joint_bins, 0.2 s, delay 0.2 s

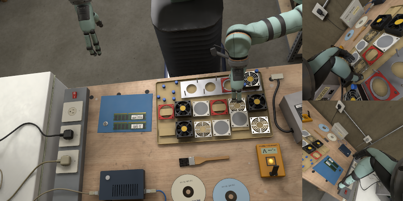R joints 121 86 -70 114 -118 108 -158, 447 -233 1245, 0 0 -100, 100 0 0, 81, tips 13 -10 103, 18 89 104, 3 90 105. L joints 67 60 -56 119 77 -101 105, 513 169 955, 1 0 -100, -100 -4 -1, 49, tips 13 -9 105, 18 -70 105, 3 -70 105. Torso joints 238. Camera 932 75 1900, -38 -20 -90, -3 98 -20

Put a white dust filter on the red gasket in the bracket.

128 128 128 128 128 128 128 255 128 128 128 128 128 128 128 128 128 138 106 127 88 123 139 105 201 128 129 128 128 128 128 128 128 128 128
